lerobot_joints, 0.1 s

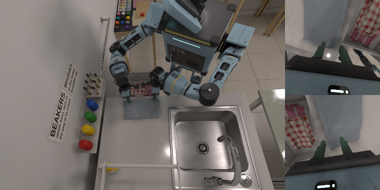R joints 68 42 -52 103 67 -94 -75, 497 -216 970, 14 17 -98, 82 54 21, 45. L joints 99 2 -96 99 70 -87 41, 399 -73 975, 24 -1 -97, -82 -54 -20, 45. Torso joints 493. Base. Camera 804 208 1975, -33 -32 -89, -52 85 -11
{"right_j1.pos": 67.9, "right_j2.pos": 41.7, "right_j3.pos": -52.1, "right_j4.pos": 102.6, "right_j5.pos": 66.8, "right_j6.pos": -94.1, "right_j7.pos": -74.9, "right_grip.pos": 41, "left_j1.pos": 98.9, "left_j2.pos": 2.3, "left_j3.pos": -95.6, "left_j4.pos": 99.3, "left_j5.pos": 70.4, "left_j6.pos": -86.6, "left_j7.pos": 40.9, "left_grip.pos": 41, "t1.pos": 493.5, "forward.pos": 0.0, "left.pos": 0.0, "turn_left.pos": 0.0}

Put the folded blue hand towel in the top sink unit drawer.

{"right_j1.pos": 70.0, "right_j2.pos": 37.7, "right_j3.pos": -53.3, "right_j4.pos": 98.0, "right_j5.pos": 65.9, "right_j6.pos": -94.2, "right_j7.pos": -76.4, "right_grip.pos": 41, "left_j1.pos": 98.9, "left_j2.pos": 5.0, "left_j3.pos": -95.5, "left_j4.pos": 99.4, "left_j5.pos": 70.4, "left_j6.pos": -86.2, "left_j7.pos": 39.3, "left_grip.pos": 41, "t1.pos": 493.5, "forward.pos": -10.3, "left.pos": -8.5, "turn_left.pos": -1.0}
